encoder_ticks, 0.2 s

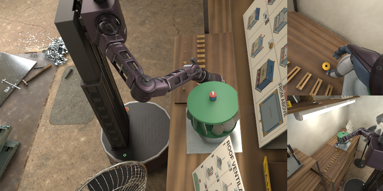R joints 65 65 -92 105 43 -38 73, 511 -238 74, 3 27 -96, 99 -11 -1, 46, tips 13 10 105, 20 68 105, 5 68 105, -8 34 56, -18 33 50. Torso joints 756. Base. Camera 379 -1284 1356, -13 62 -77, 98 -2 -18
2793,2788,1005,3240,2533,1612,2884,46,13,10,105,20,68,105,5,68,105,-8,34,56,-18,33,50,756,0,0,2048

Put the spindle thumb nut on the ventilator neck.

2786,2783,1007,3236,2523,1614,2891,46,13,10,105,20,68,105,5,69,105,-8,34,56,-18,33,50,756,0,0,2048
